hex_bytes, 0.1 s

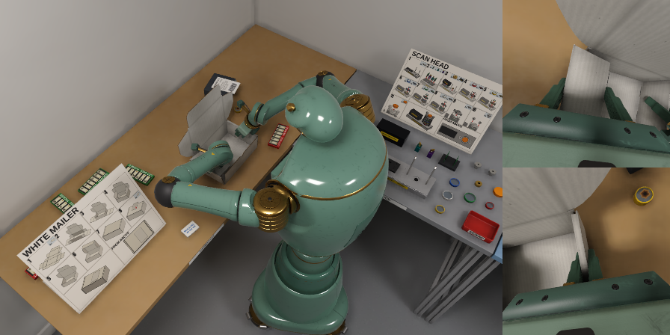R -48 1401 1215, -43 86 28, 55 0 83, 9. L -167 1373 1034, -30 84 45, 55 -23 80, 68. Base. Camera 2301, 0 81 59, 100 0 0

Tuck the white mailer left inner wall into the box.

800800800800800800FFF8037F78058997F785379B800800800
